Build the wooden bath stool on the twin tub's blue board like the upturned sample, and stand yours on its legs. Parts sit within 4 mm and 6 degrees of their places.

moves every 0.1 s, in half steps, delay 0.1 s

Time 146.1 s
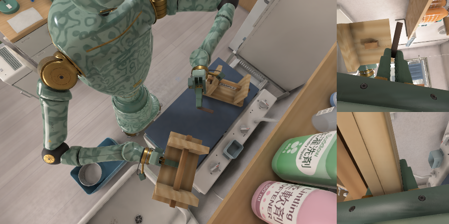C573 R526673243596500473500600500026e401673256 L536640295492494401471405508009e573628416

L418542451502484531500e484554378
L418550456504484528500
L424554456508486524500
L434550454510490519500
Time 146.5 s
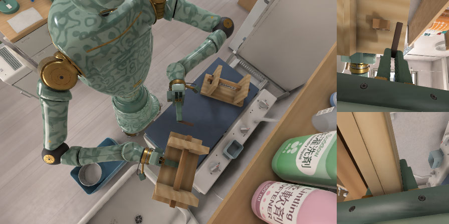C573 R526673243596500473500600500026e401673256 L519650285504495400492400504009e570640391

L456532450508494512500e464532430
L482514454503496506500e476506452
L494502473
L498500493
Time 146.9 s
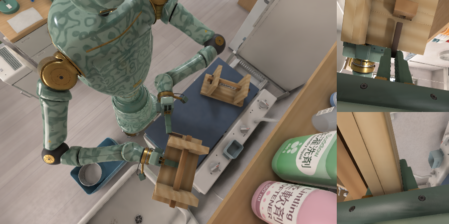C573 R526673243596500473500600500026e401673256 L511656274509500400500400500009e563648375

hold
hold
hold
hold
L503494494500502500500
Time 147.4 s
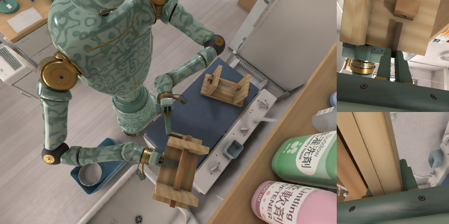C573 R526673243596500473500600500026e401673256 L511656274509500400500400500009e562648374

L505490486501502501500
L505488483
L505490486
L501492493500502500500
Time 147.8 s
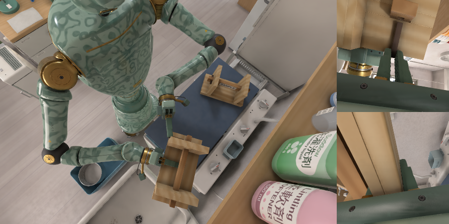C573 R526673243596500473500600500026e401673256 L512654271508501400500400499009e562646373

L501496499
hold
hold
L499500499
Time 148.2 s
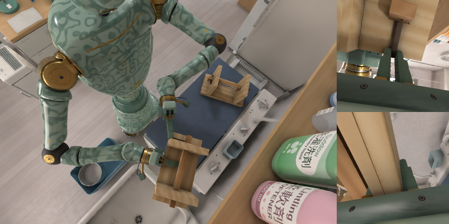C573 R526673243596500473500600501026e401673256 L513654270507501400500400499009e562645373

L500502497
hold
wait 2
L499500504
L500500508
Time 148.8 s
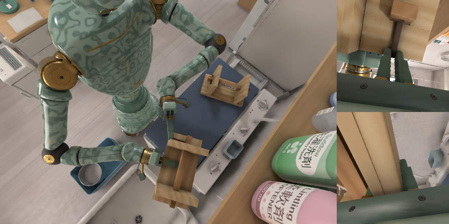C573 R526673243596500473500600501026e401673256 L513654270507501400500400499009e562645373

hold
hold
hold
L500500503
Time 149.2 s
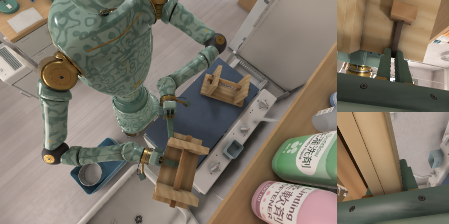C573 R526673243596500473500600501026e401673256 L513655270507501400500400499009e562645374

L502500507
hold
hold
hold
